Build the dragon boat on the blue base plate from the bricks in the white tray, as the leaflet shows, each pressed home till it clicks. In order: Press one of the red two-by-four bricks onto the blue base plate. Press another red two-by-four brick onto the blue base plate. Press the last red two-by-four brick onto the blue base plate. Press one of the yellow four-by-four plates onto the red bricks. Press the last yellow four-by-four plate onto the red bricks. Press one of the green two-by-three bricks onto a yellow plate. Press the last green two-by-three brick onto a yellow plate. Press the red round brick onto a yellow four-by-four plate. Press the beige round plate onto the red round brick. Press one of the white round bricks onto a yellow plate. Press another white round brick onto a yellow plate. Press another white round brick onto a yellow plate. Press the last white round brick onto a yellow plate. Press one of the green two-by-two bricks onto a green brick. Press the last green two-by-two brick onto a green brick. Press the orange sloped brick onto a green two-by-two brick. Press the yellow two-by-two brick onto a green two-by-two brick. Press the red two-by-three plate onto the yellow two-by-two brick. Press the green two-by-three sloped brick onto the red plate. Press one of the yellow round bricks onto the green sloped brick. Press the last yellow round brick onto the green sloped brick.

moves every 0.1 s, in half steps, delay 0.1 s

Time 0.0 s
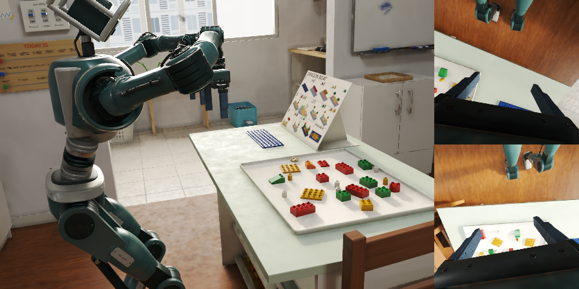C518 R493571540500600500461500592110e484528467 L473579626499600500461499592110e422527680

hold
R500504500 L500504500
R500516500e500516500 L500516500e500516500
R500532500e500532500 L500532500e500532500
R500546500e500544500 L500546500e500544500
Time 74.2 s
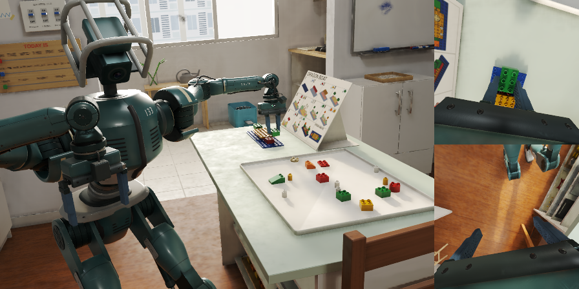C518 R431598442500600500570499571110e360555423 L546626669502599488403499477031e473572653

L490514518
hold
hold
hold
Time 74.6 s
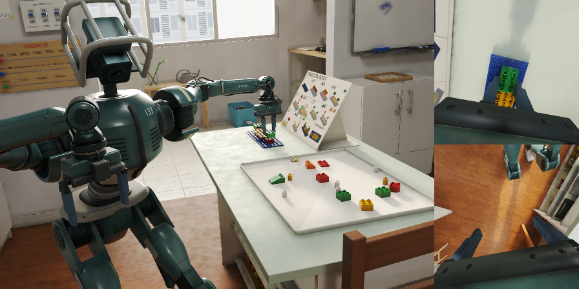C518 R431598442500600500570499571110e360555423 L544629672502599489403499477031e472573653

L502504499
L503510498
L502510499
L500508500
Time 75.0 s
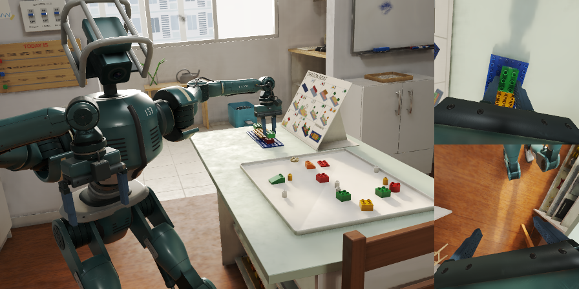C518 R431598442500600500570499571110e360555423 L544630672502599489403499477031e472573653

L498504501
L499502503
L499502503
hold
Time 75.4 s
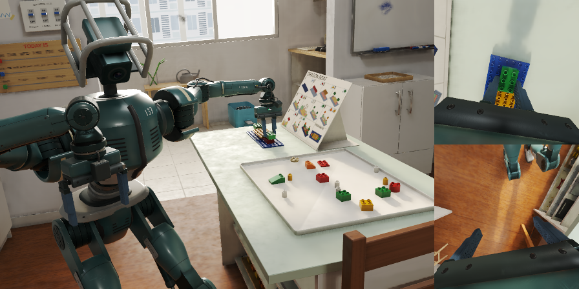C518 R431598442500600500570499571110e360555423 L544631672502599489403499477031e472574653

L500504500
L500506500
L499514498
L501520497
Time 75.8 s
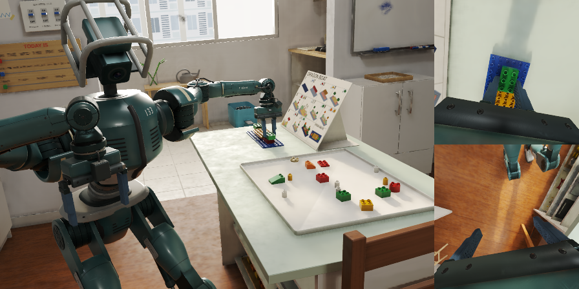C518 R431598442500600500570499571110e360555423 L544631672502599489403499477031e472574653

L501520497
hold
hold
L500508500
L500502500498502501510
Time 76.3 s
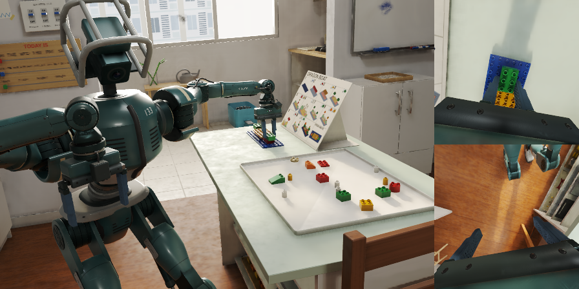C518 R431598442501600500570499571110e360555423 L544632672502599489403500477031e472574653

L500500500498502501506
hold
hold
hold
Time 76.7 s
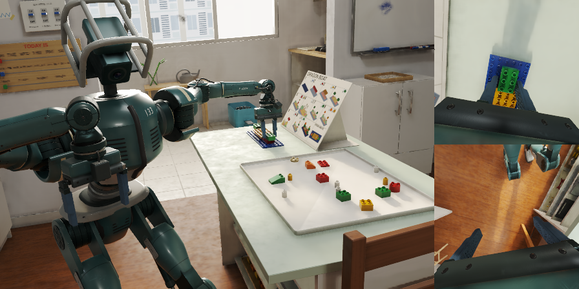C518 R431598442500600500570499571110e360555423 L544632672502599488403499477037e472574653

hold
L500474500
L505450492500498500503
L524446459497492499500
L548462421495488499500e526494496
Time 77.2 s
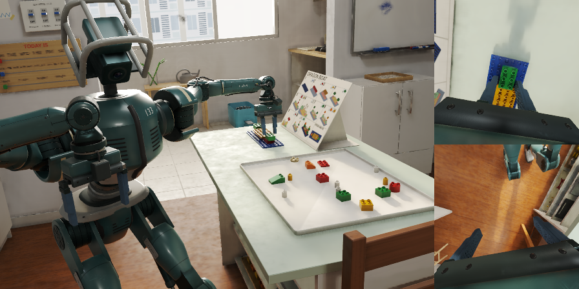C518 R431598442500600500570500571110e360555423 L544627672502599488403499477039e472572653

L565476395492484498500e536502494
L571484382491482496500e547504492
L573490378491482496500e549502489
L573494378491482496500e554506485
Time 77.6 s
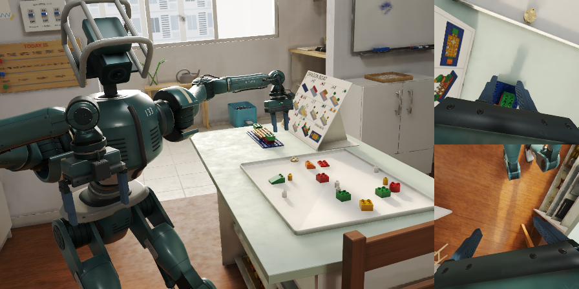C518 R431598442500600500570500571110e360555423 L556621652505599484406499466040e479571652

L572494381491480496500e561504481
L574496380491480496500e565506476
L574498380492480495500e565508472
L574498380491482494500e569510467
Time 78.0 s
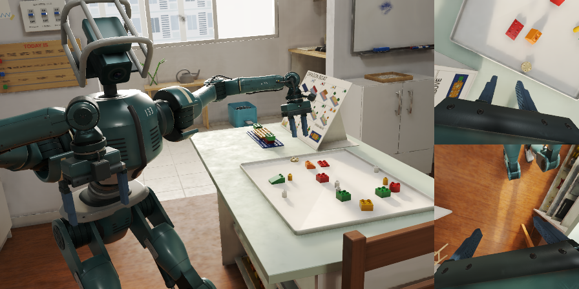C518 R431598442500600500570500571110e360555423 L572620626510597479411499454040e492572648

L572498381491482494500
L575498381491480494500
L574502380491480494500
L574502380491482494500
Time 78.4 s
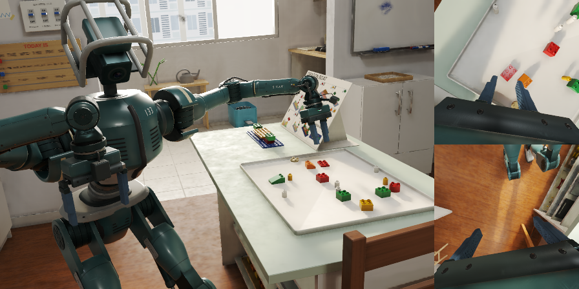C518 R431598442500600500570500571110e360555423 L587620601517596476419499442040e507574639

L573502382493482493500
L573502382493480493500
L574504380493480493500
L575506381495480491500
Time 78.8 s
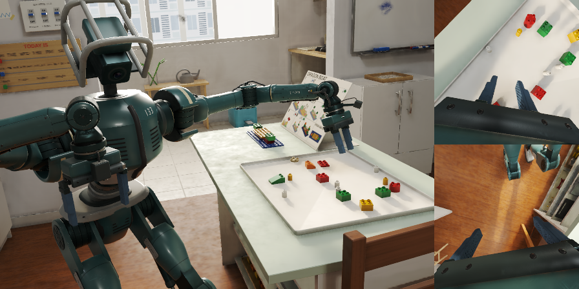C518 R431598442500600500570500571110e360555423 L604621573525593473429499430040e526577620

L575508381495482491500e558508396
L573508385495482491500e550500390
L569512394495482491500e540502386
L560520410498484492500
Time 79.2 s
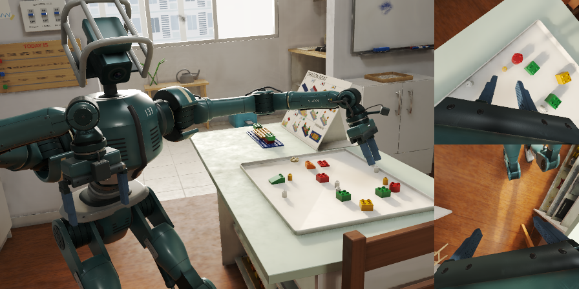C518 R431598442500600500570500571110e360555423 L619623548533590473439499421040e537579596

L538532444499490494500
L517538478
L507526500
L503510501
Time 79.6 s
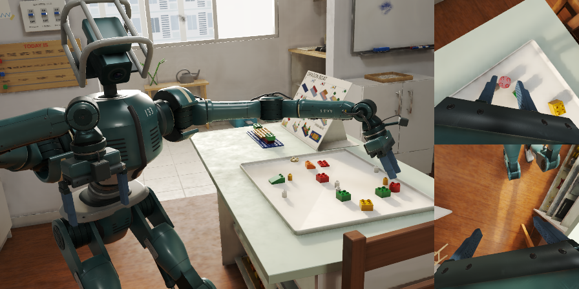C518 R431598442500600500570499571110e360555423 L626629537538589475444500417040e539581586

hold
hold
hold
hold
hold
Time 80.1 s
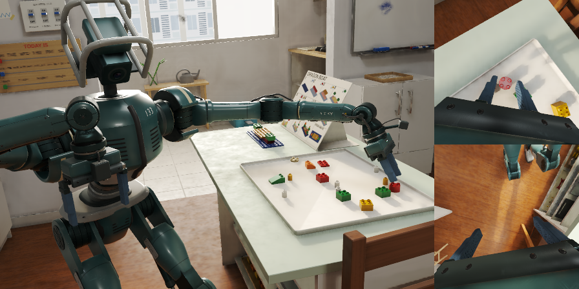C518 R431598442500600500570499571110e360555423 L626630537538589475443501418040e539581586

L499500503
hold
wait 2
L501510497
L501520497
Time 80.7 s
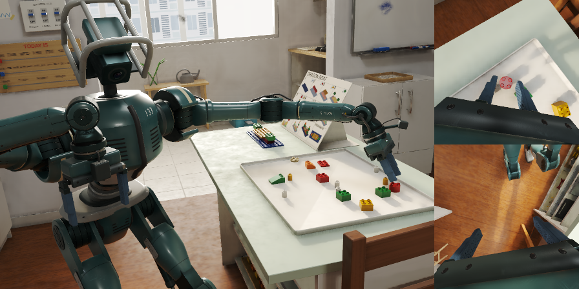C518 R431598442500600500570499571110e360555423 L626630538538589475443501418040e539581587

L499526498
L500526500
L501522502
L501518502
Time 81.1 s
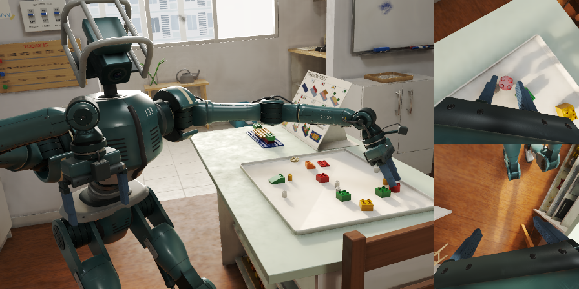C518 R431598442500600500570499571110e360555423 L626635537538589475443501418040e539583586

L500510500
hold
L500500500
L501500502500500500460
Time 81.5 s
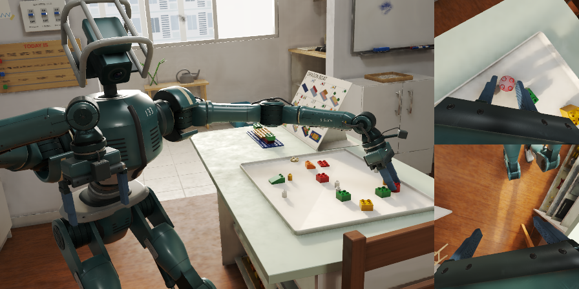C518 R431598442500600500570499571110e360555423 L626637537538589474443501418040e539584586

hold
hold
hold
hold
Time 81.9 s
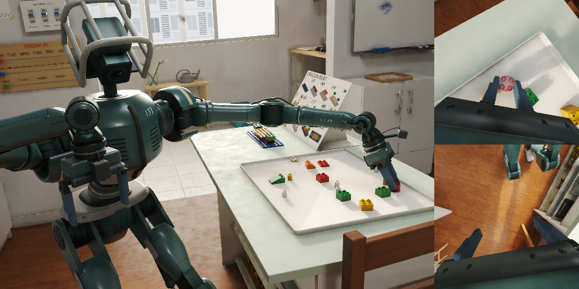C518 R431598442500600500570499571110e360555423 L626637538538589474443500418030e539584586

hold
L496474505500496500500
L490452518500490500500
L472444554500476500500
L454452589500460500500
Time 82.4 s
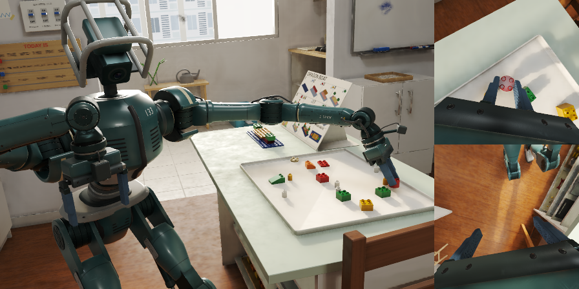C518 R431598442500600500570499571110e360555423 L625631540540589477448501415030e537581594

L441462614498450501500
L432472623499444503500
L430480627499442503500
L429484630501440502500
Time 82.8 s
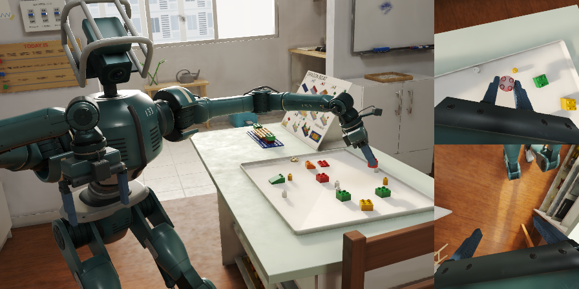C518 R431598442500600500570499571110e360555423 L612623564546589492482501402030e527577618

L429490630501440502500
L428492628499440503500
L426494632499440503500
L426494632501440502500e433492560
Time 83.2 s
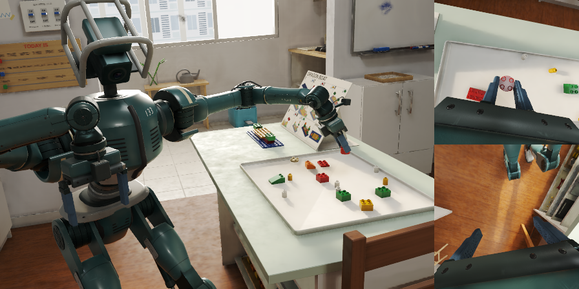C518 R431598442500600500570499571110e360555423 L599620588545589510520501402030e517576631

L427498629501440502500e433494551
L425500630501438502500e430496547
L423500631501440502500
L424500629501440502500
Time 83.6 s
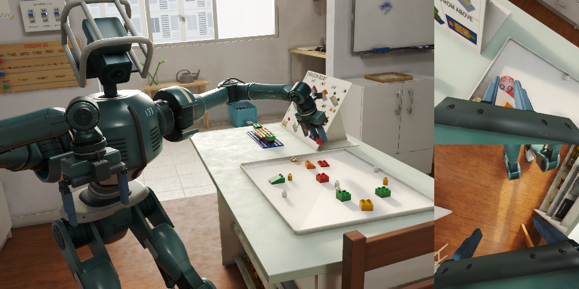C518 R431598442500600500570499571110e360555423 L582619618536588530564501423030e498573645

L424502629501440502500
L425504626500440500500e437498524
L422506625500440500500e440502520
L422506625501440502500e442502517
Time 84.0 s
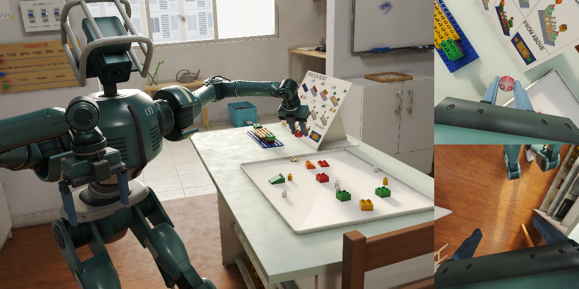C518 R431598442500600500570499571110e360555423 L566620645519588543590501457030e484573650

L422508625501440502500
L423510622500442500500
L428512612500446500500e466500506
L437516600500452500500e477508505
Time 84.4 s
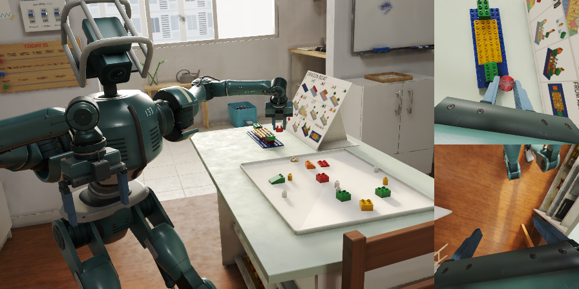C518 R431598442500600500570499571110e360555423 L550621671500588547600501499030e474572653

L454522570501464502500
L474522542501480502500
L488514519502490499500
hold
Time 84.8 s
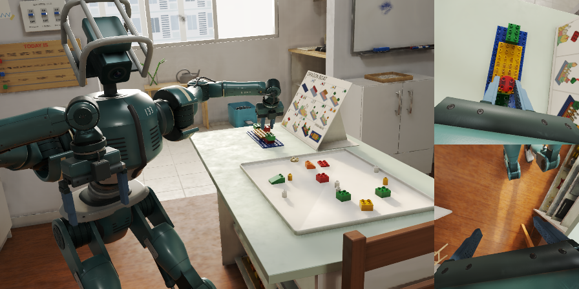C518 R431598442500600500570500571110e360555423 L541625684489588546598502521030e473573653

L500500500500500500500
hold
hold
hold
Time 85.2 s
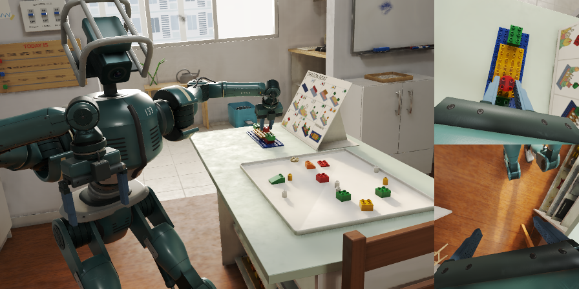C518 R431598442500600500570499571110e360555423 L541626685488588546598501522030e473573653

hold
L501500497
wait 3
L500506500
L499510503
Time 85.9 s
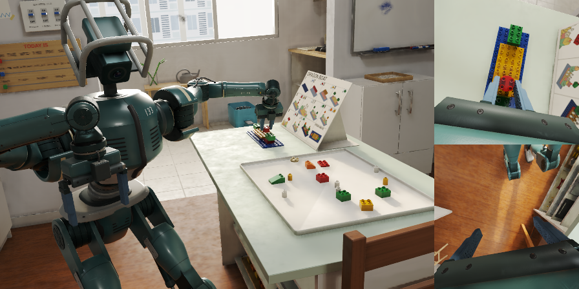C518 R431598442500600500570499571110e360555423 L541626684489588546598501522030e473573653

L499510503
L500506500
hold
L500502500
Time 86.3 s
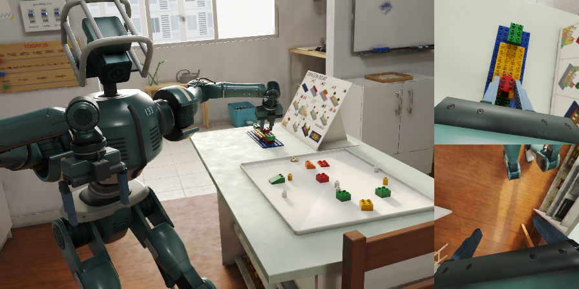C518 R431598442500600500570499571110e360555423 L541627685489588546598501522030e473573653

L500502500
L500504500
L500504500
L500506500
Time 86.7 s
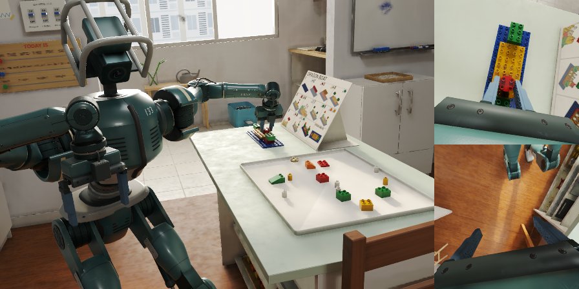C518 R431598442500600500570499571110e360555423 L541628684489588546598501522030e473574653

L498514501
L499520503
L499522503
hold
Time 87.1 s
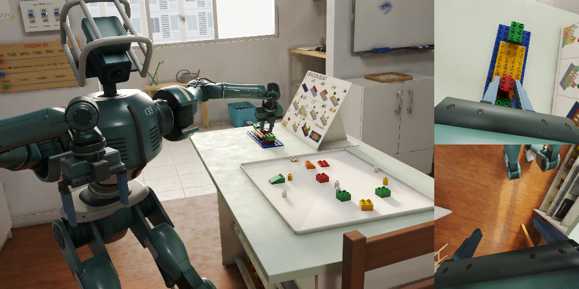C518 R431598442501600500570499571110e360555423 L541629685489588547598501522030e473574653

hold
L498508501498500501500
L500502500498500501510
L500500500498500501507
hold
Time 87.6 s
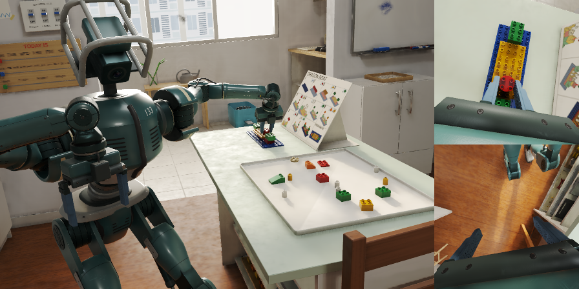C518 R431598442500600500570500571110e360555423 L541629685488588547598501522039e473574653

hold
hold
hold
L503480489497502499500
L508464474495504499503
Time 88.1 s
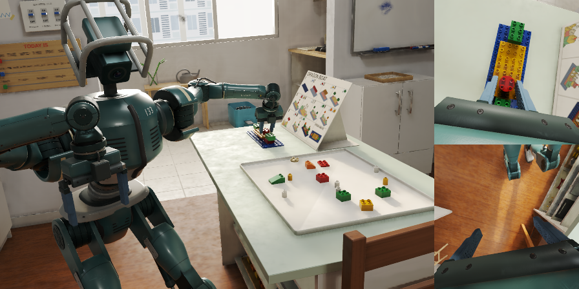C518 R431598442500600500570499571110e360555423 L541629685488588546598501522037e473573653

L519464439489510497500e504504500
L530476404482516497500
L537488381476520496500
L539494368475522497500
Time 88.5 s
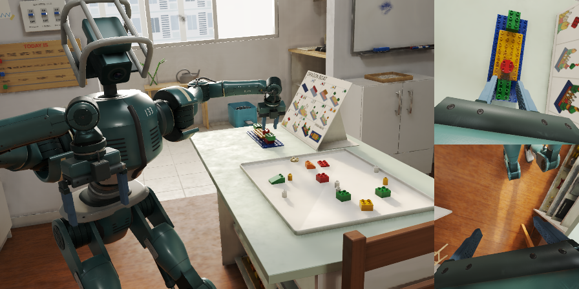C518 R431598442500600500570500571110e360555423 L545623672493591540599501515040e474574653

L539502364474522500500e542518493
L540506363472522501500e548522490
L540510363471522502500e553518486
L538514367472522501500e553512484
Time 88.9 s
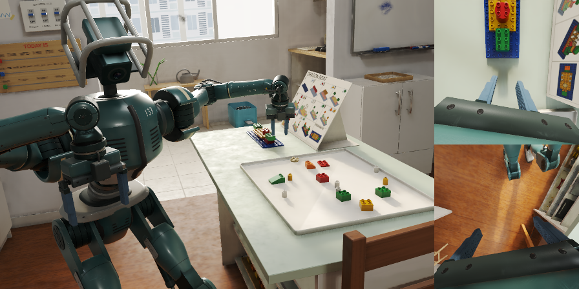C518 R431598442500600500570500571110e360555423 L553622645499597523600501499040e481576651

L534520379475520501500e552508482
L527524394478518502500e550504481
Re499504498 L520528425485512502500e534506486
L512528455489508502500
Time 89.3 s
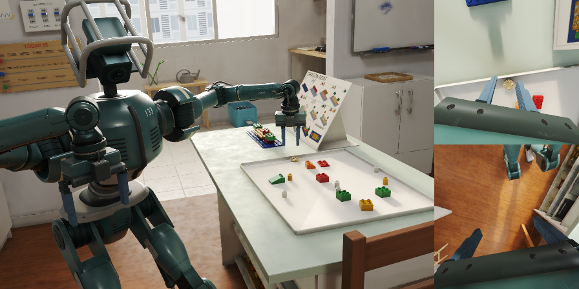C518 R431598442500600500570499571110e360556423 L560627617499600504599501483040e494579647

L506516482
L501506495
L500500500
hold
hold
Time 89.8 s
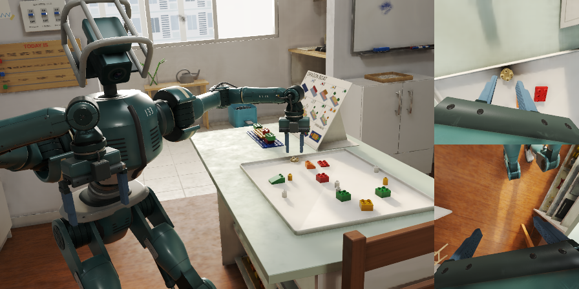C518 R431598442500600500570500571110e360556423 L561630613499600501598501481040e495579646

hold
L500510500500510500497
L499522498500520500500
L499532498500518500500
L499536498
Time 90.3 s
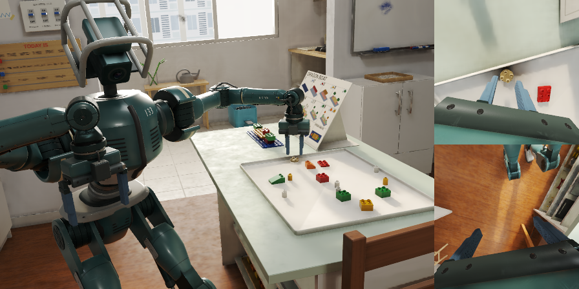C518 R431598442500600500570499571110e360556423 L561633613499600501596501472037e495579646

L500532500
L500522500
hold
hold
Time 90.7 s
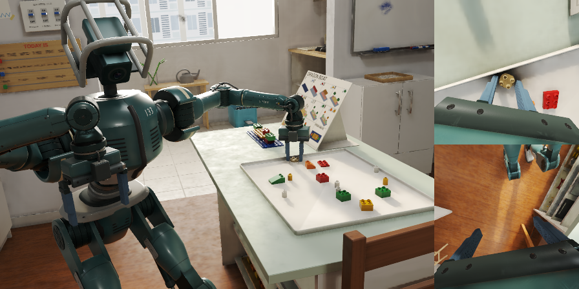C518 R431598442500600500570499571110e360556423 L561639613499600501596501471037e495578646

L500500500
L500500500500500500463
hold
hold
hold
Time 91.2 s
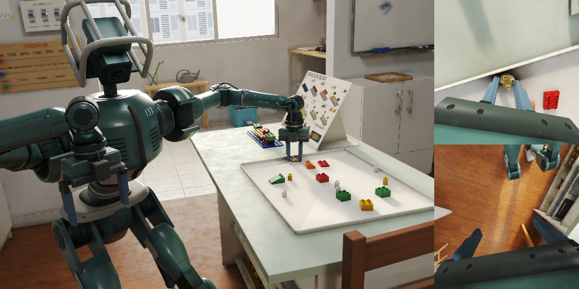C518 R431598442500600500570499571110e360556423 L561639613499600501596501471031e495578646

hold
hold
L499476505500498500500
L494450518500494500500e487504506
L486438553500484500500e466508514
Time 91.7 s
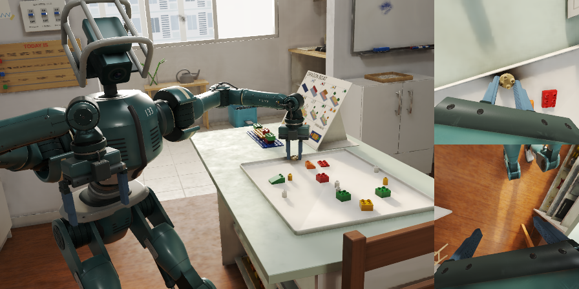C518 R431598442500600500570500571110e360556423 L561634614499600501596501472031e494578647

L475442590500472500500
L468452616500462500500
L464464625500458500500e439502519
L462472633500456500500e444490516
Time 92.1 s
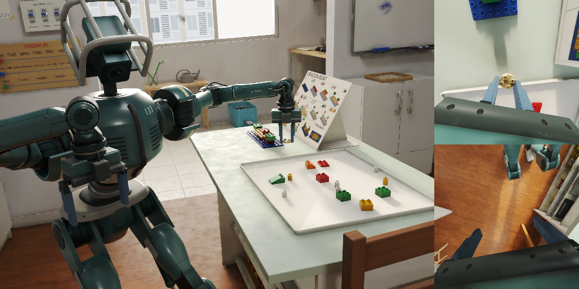C518 R431598442500600500570499571110e360555423 L555623637499600500600501497031e482579651

L463478635501458502500e452476513
L462484638503456501500
L463490635502456499500
L465498627502460499500
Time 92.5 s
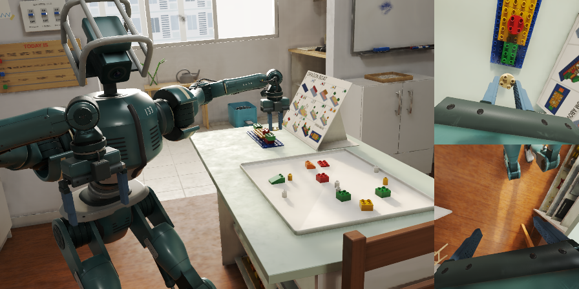C518 R431598442500600500570499571110e360555423 L548620661499600500597501525031e475575653

L469506610500466500500
L478518579501474502500e504508500
L487524548503484501500
L497518518
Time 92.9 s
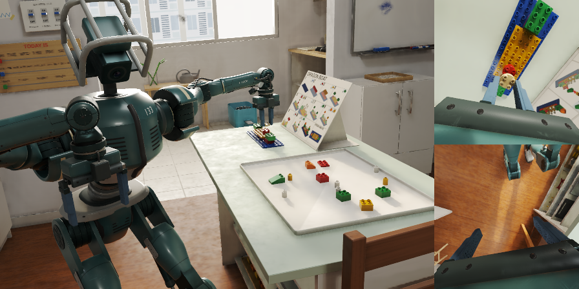C518 R431598442500600500570499571110e360555423 L542622682499600499589501546031e473575653

L499508505
hold
hold
L502506499
L502512496
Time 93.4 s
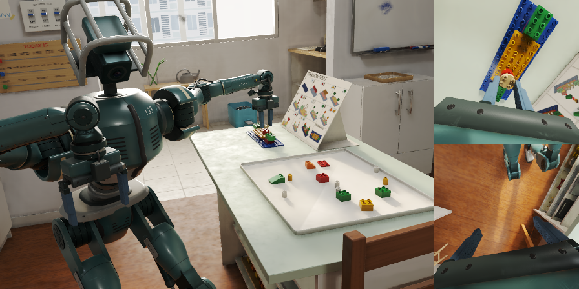C518 R431598442500600500570499571110e360555423 L541623683499600500588501547031e473576653

L501512497
L500508500
hold
hold
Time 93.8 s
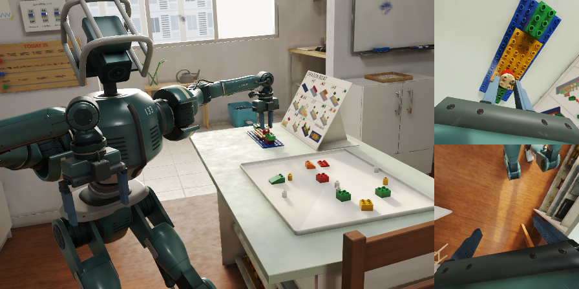C518 R431598442500600500570499571110e360555423 L541625683499600500588501547031e473576653

L502502499
hold
L500504500
L500506500
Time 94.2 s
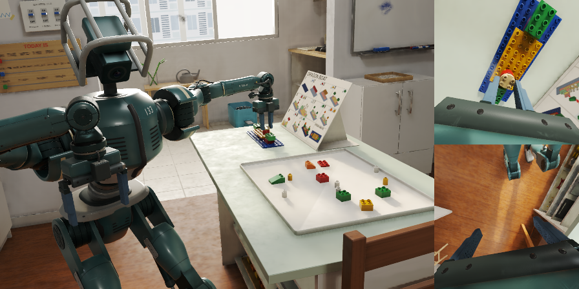C518 R431598442500600500570500571110e360555423 L542626683499600500588501547031e474576653

L500512500
L500518500
L500518500
hold
